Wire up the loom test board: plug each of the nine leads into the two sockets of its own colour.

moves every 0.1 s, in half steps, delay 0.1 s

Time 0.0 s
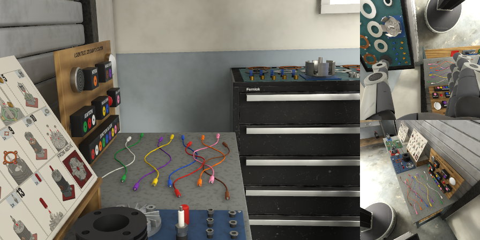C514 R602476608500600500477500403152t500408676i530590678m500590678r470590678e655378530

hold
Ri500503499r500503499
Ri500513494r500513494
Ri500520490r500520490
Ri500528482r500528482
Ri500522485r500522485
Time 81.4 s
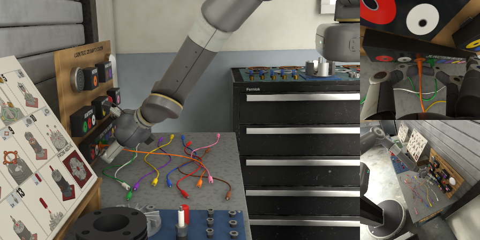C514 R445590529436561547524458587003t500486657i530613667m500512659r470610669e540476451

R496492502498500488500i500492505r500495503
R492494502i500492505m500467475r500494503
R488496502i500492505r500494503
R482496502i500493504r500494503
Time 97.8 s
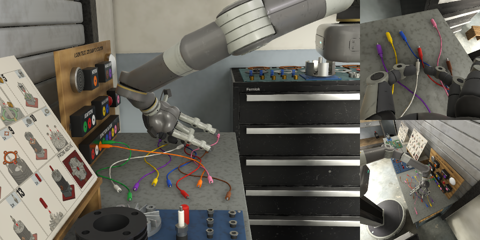C514 R497598563545575549583487445016t500479658i530625657m500519660r470624657e533507468

R500510502t500504500m500495500
R500506500t500505500
Rm500494500
Rt500504500m500494500
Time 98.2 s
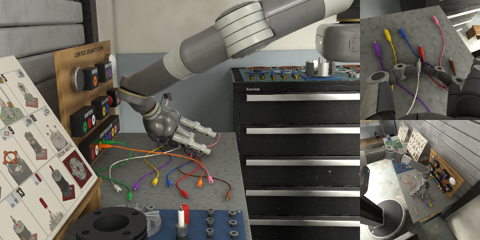C514 R497600563544575549583487445009t500482658i530625657m500515661r470624657e533508469

R500500500t500504500m500494500
R500504500m500494500
R500506500t500503498i500499501m500493496r500499501
Rt500511492i500495504m500480485r500494505
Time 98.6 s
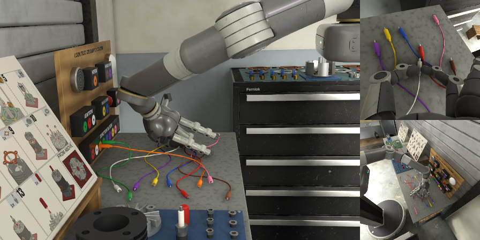C514 R497601563544575549583487445003t500485659i530625657m500511662r470624657e533508469

Rt500519486i500493506m500469474r500493506
Rt500522483i500493506m500465469r500492506
R500496500t500523483i500492506m500464469r500492506
R500490500i500492506m500463469r500492506
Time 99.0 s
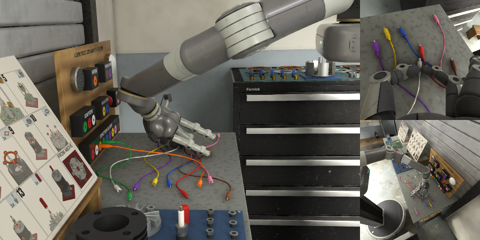C514 R497601563544575549583487445003t500485658i530618662m500511661r470619662e533508469

R500484502i500492506r500492506
R500478502i500492505r500492505
R500472500i500492505r500492505
R500474500t500524482i500493504r500492505
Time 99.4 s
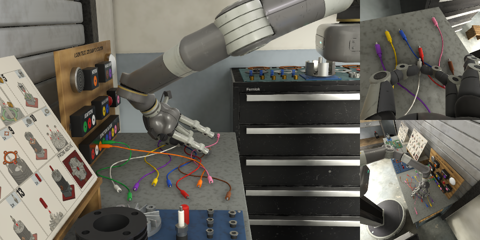C514 R497597563544575549583487446002t500485659i530608670m500511662r470609669e533505467

R500478500i500493504r500492505
R500488500i500494503r500492505
hold
Ri500496502m500463468
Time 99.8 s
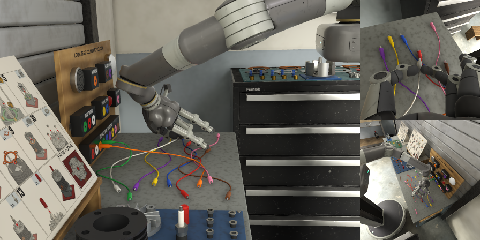C514 R497593563544575549583487445002t500485659i530600674m500511662r470600674e533503467

Ri500496502r500499500
R500498500
R500492498
R496486496i500498501r500498501
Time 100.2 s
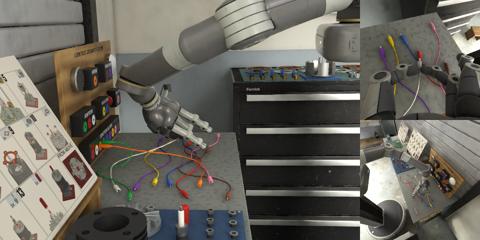C514 R497593563544575549583487445002t500485659i530597676m500511662r470598675e533503466

R486482486496488492500
R474482472492476482500
R463488458490464476500
R457494451490454476500
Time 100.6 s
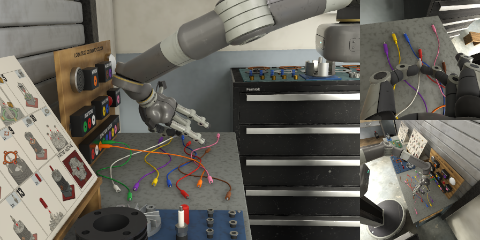C514 R493589559544573552587477457002t500485659i530595676m500511662r470596676e533500465

R457496449494446484500
R459496449500440494500
R463496450502438500500
R463496452502438500500
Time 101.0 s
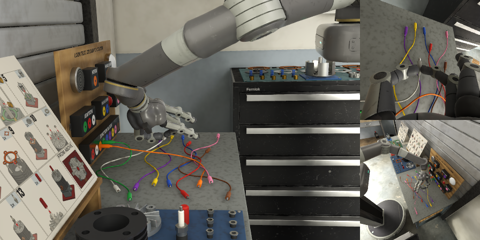C514 R483588548526571566594467498002t500485659i530595677m500511662r470596676e542498452

R465498456502438500500
R465498458500438502500
R467496458500436502500
R467496458500436502500
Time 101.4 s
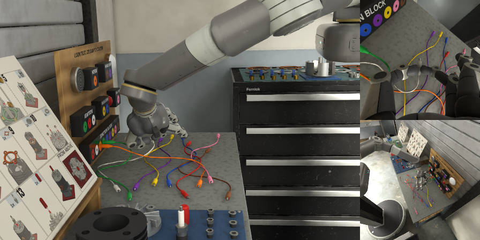C514 R474588538493570571585467541002t500485659i530595677m500511662r470596676e553492440

R465498458500438502500
R463498458500438502500
R463498460500440502500
R461496461500444502500
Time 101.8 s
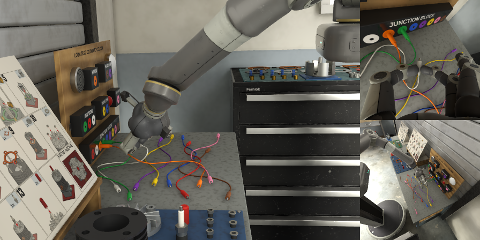C514 R465587528461570560556467576002t500485659i530595677m500511662r470596676e552475440

R457496461500448502500
R452498463500454502500
R452500471498464502500
R454500481498476500500
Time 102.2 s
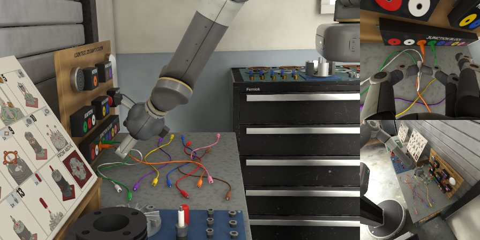C514 R455587519441569542525466591002t500485659i530595677m500511662r470596676e542461453

R464500494500488500500
R478502500
R490502502
hold
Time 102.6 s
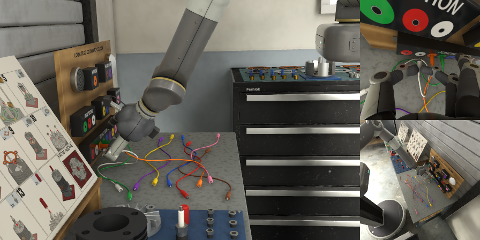C514 R448587518438569537517466592002t500485659i530595677m500511662r470596676e539461456

hold
hold
R496498504
R492496504
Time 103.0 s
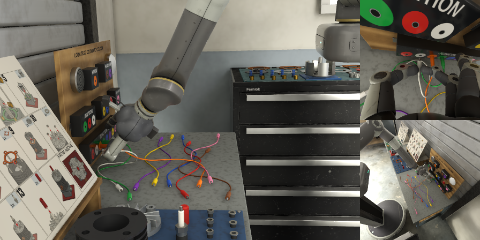C514 R448587518438569537517466592002t500485659i530595677m500511662r470596676e539461457

R490498504
R490500502
R490500502
R492498500t500523483m500463467
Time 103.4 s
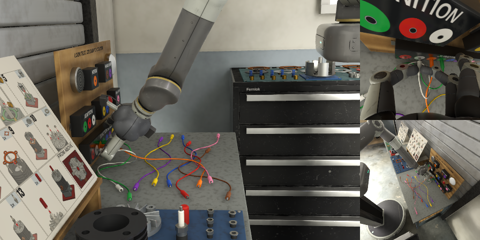C514 R446587518438569537517466592002t500485659i530595677m500511662r470596676e538461458

R492498500
R490498500
R492498502
R492498502
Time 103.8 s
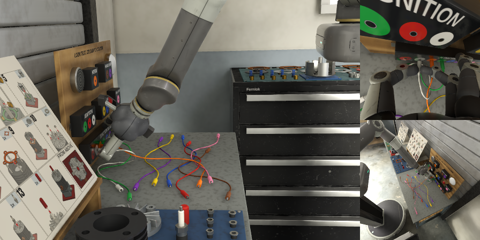C514 R445587518438569537517466592002t500485659i530595677m500511662r470596676e538461458

hold
R492498502
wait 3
R490498504
hold
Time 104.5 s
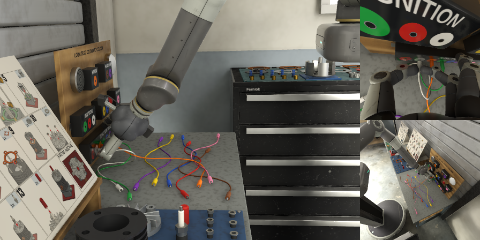C514 R445587519438569537517466593002t500485659i530595677m500511662r470596676e538461458

R490496504
hold
hold
R494498502
R498500500t500518488m500470476
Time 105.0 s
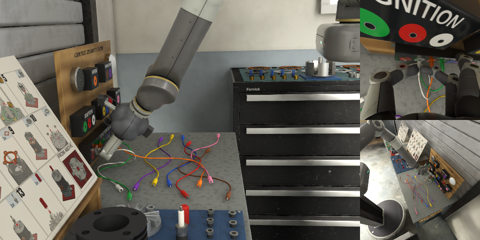C514 R445587519438569537517466593002t500485659i530595677m500511662r470596676e538461458

Rt500506496m500488493
Rt500499500m500501500
Rt500498500m500502500
Rt500496500m500504500
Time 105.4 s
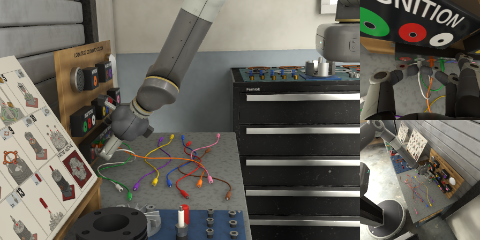C514 R445587519438569537517466592003t500484659i530595677m500511662r470596676e538461458

R500500500t500495500m500505500
R502500500i500514492m500507499r500514492
Ri500517491m500505499r500517490
Ri500517490m500503499r500517490
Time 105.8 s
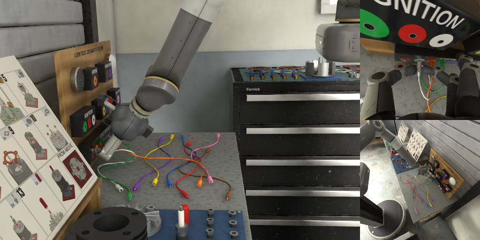C514 R445587519438569537517466592013t500480659i530601674m500516661r470601673e538461458

Rt500500499i500515489r500516489
Ri500508494r500513490
R502508502506504506500i500508494r500510492
R502516504514506512500t500505500i500511491m500495500r500506495
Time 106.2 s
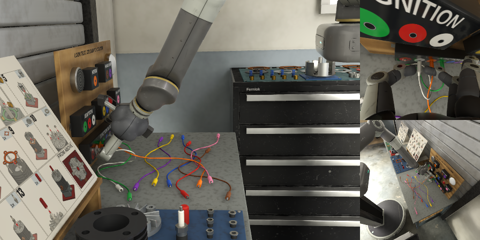C514 R445587519437568538518466592015t500480658i530615665m500518660r470621661e539464455

R500518502516506514500
R496510502514506512500m500495499
Rt500504500m500499499
R498502500t500506496i500499501m500486492r500498502
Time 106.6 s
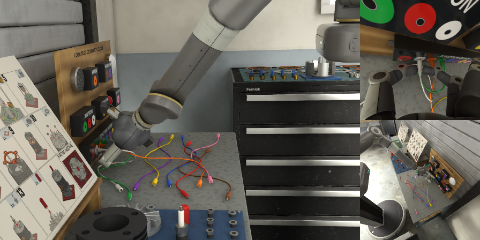C514 R444590520434559547525459588008t500484658i530624658m500515661r470625657e547481444

Rt500514490i500495504m500474482r500495505
Rt500520485i500491507m500465473r500491508
Ri500492507m500467475r500491507
Rt500520486i500492506m500467475r500492506
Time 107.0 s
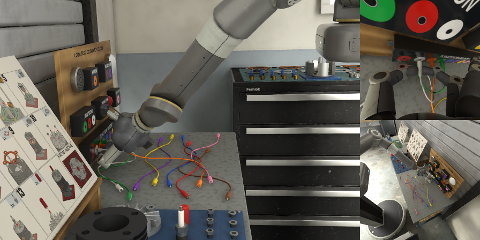C514 R444590520434559547525458587003t500486656i530618663m500512658r470619662e547482444

R500498500i500492506m500467476r500492506
R500494502500500492500i500492505r500492505
R498490502498500484500i500492505r500492505
R494492504498500488500i500493504
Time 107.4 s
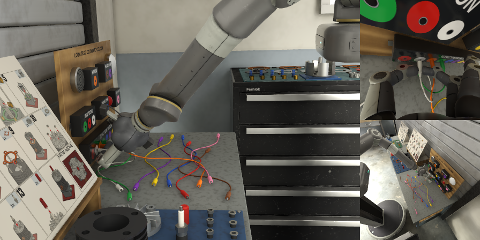C514 R444590520436561547523457587003t500486656i530609669m500512659r470609670e546478445

R490494504i500492504r500493504
R486494504
R480494504i500494503r500494503
R478494504i500494503
